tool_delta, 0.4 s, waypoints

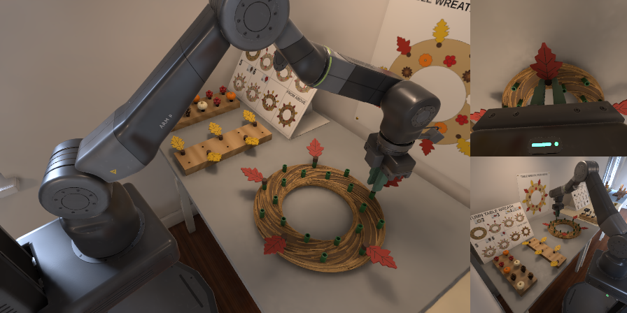R 329 534 473, 0 100 1, 18 1 -98, 13. Base. Camera 618, -2 67 74, 100 3 0

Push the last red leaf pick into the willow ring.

R500500509500500500497 B500500500
